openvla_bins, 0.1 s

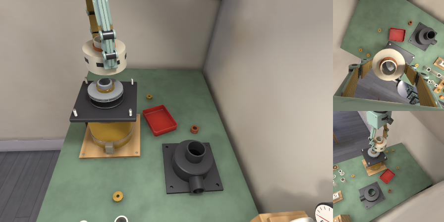R -171 -166 519, -9 70 71, 44 67 -60, 111. Camera 581, 9 -71 -70

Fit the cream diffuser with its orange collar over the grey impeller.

127 139 127 129 123 123 147
